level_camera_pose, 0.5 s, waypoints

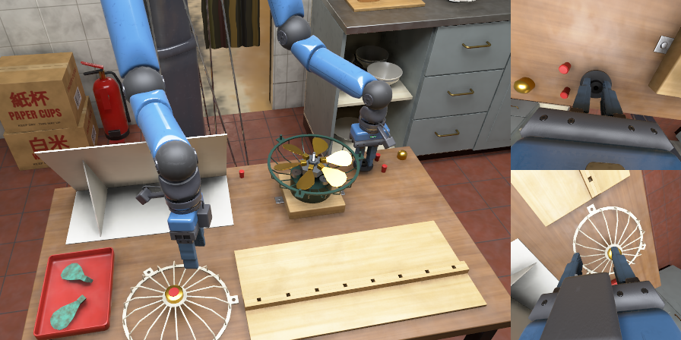R -134 765 603, 7 99 -15, -11 -14 -98, 56. L 304 871 1011, -1 100 0, -99 -1 -17, 22. Base. Camera 901, -1 67 75, 100 1 0
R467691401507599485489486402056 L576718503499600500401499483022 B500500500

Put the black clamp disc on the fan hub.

R454702388512599494460500408056 L576718503499600500401499484000
